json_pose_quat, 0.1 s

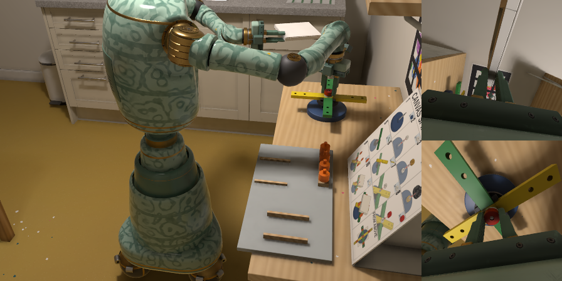R 572 -247 88, 0 0 -100, 61 -79 0, 27. L 539 73 175, 94 -35 -3, 3 0 100, 15. Base. Camera -225 -1453 870, 23 79 -57, 95 -31 -5
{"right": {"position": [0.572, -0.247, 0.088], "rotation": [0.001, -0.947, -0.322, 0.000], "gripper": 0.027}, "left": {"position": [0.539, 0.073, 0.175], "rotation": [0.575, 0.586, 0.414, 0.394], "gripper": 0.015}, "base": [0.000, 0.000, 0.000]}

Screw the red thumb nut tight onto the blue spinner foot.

{"right": {"position": [0.571, -0.248, 0.088], "rotation": [0.005, -0.984, -0.179, -0.002], "gripper": 0.042}, "left": {"rotation": [0.575, 0.586, 0.413, 0.395], "gripper": 0.007}}
